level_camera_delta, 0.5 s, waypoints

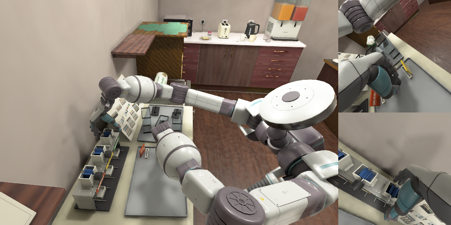R -312 672 744, 29 96 -2, -96 29 5, 100, tips 22 -3 153, 34 118 155, 9 118 155. L -10 790 721, -13 99 -2, -18 -4 -98, 25, tips 21 -35 152, 34 -81 155, 8 -80 154. Base. Camera 867, 0 59 81, 100 -1 0

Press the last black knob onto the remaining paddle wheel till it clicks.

R500500500500500500501t500500500i500500500m500500500 L457470504495506544485t504466487i497519494m500515494 B500500500
